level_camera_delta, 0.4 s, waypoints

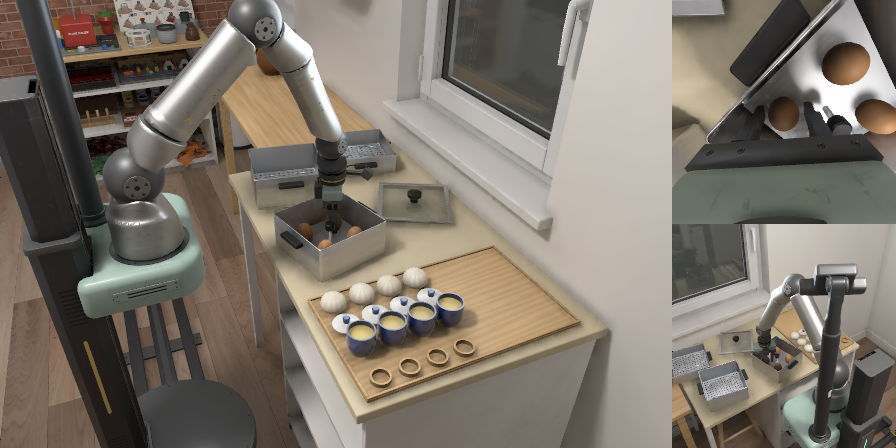R -13 796 1220, 1 100 0, -1 0 -100, 56. Base. Camera 837, 0 55 84, 100 1 0

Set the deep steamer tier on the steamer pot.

R500492500500500500503 B500499500
